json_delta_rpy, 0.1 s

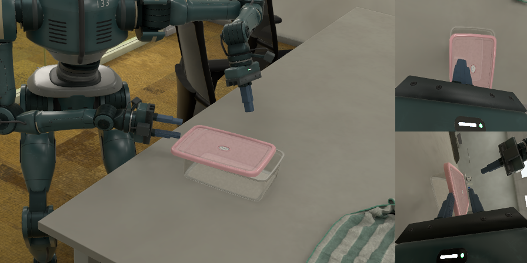R 305 257 100, 31 95 -5, 4 4 100, 35. L 370 442 194, 37 18 -91, 61 -79 9, 0. Camera 1788 -145 959, -83 26 -49, 25 96 9

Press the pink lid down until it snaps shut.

{"right": {"position": {"x": 4.2, "y": 5.2, "z": 0.2}}, "left": {"position": {"x": 4.1, "y": -3.8, "z": -5.3}}}
